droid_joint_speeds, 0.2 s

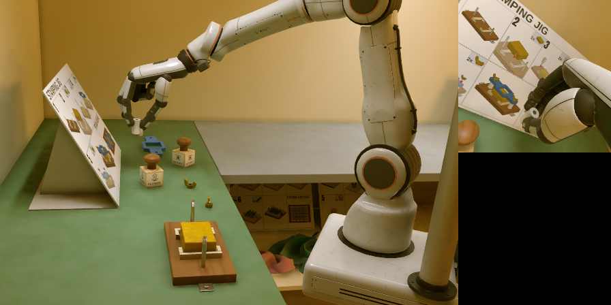R joints 13 8 105 45 40 -86, 700 -12 147, 24 9 -97, 88 40 25, 11, tips 22 50 177, 33 82 178, 9 82 178, -15 61 79, -31 60 72. Torso joints 416. Base. Camera 39 1063 467, 33 -89 -30, -93 -37 7

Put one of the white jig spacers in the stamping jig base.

[-0.28, -0.43, 0.49, -0.08, -0.17, 0.25, 1.00, 0.000, 0.000, 0.000, 0.000, 0.000, 0.000, 0.000, 0.000, 0.000, 0.000, 0.000, 0.000, 0.000, 0.000, 0.000, 0.000, 0.000, 0.000, 0.00]
